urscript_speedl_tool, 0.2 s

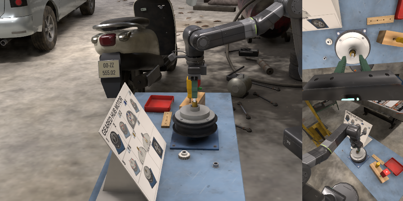R 144 603 1530, 0 100 0, 13 0 99, 40. Base. Camera 806, -2 38 92, 100 4 0

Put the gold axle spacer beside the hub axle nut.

speedl(in_tool([0.002, 0.002, 0.099, 0.00, 0.00, 0.00]), a=5)
rq_move(162)
set_base([0.000, 0.000, 0.00])
